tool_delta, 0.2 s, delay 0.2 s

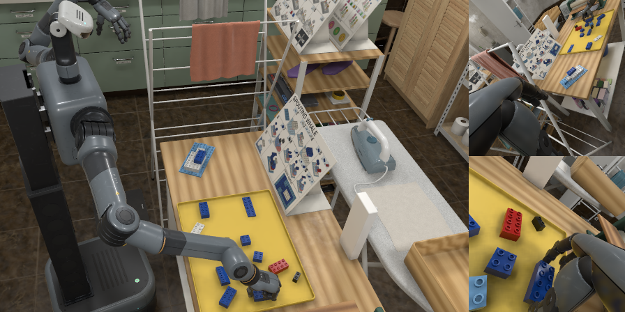R 185 1303 760, 0 100 -1, 100 1 7, 42, tips 17 7 124, 27 86 125, 6 43 75, -13 41 66. L -435 925 1671, 0 100 0, -93 0 38, 96, tips 17 13 122, 29 -106 123, 6 -107 125, -18 -107 121. Base. Camera 2129, 5 68 73, 100 -7 0

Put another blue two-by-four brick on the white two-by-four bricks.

R500500500500500500494t500503500i500495500m500500500r500500499 L500500500 B500500500
